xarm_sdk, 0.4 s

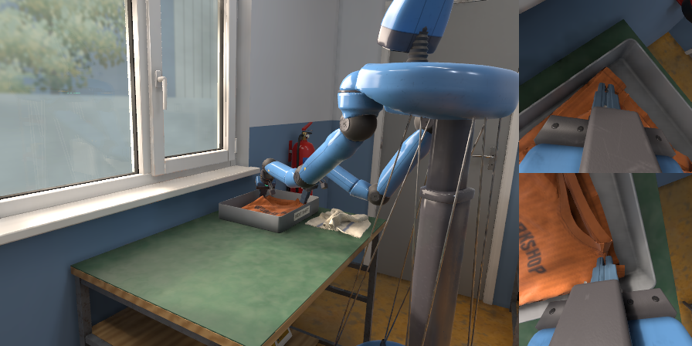R 599 -63 63, 31 7 -95, 22 -98 0, 3. L 799 44 63, 57 -24 -79, -43 -90 -4, 4. Base. Camera -673 1166 546, 79 -59 -20, -59 -80 2
right.set_servo_cartesian([598.9, -62.9, 62.5, 179.9, -18.2, 12.6])
right.set_gripper_position(31)
left.set_servo_cartesian([799.4, 43.6, 63.1, -177.4, -38.0, -27.0])
left.set_gripper_position(38)
base.move(0.0, 0.0, 0.0)

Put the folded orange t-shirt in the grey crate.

right.set_servo_cartesian([597.9, -61.6, 64.7, 180.2, -18.6, 12.5])
right.set_gripper_position(0)
left.set_servo_cartesian([798.4, 44.9, 65.5, -177.4, -38.0, -27.0])
left.set_gripper_position(43)
base.move(0.1, 0.1, 0.0)
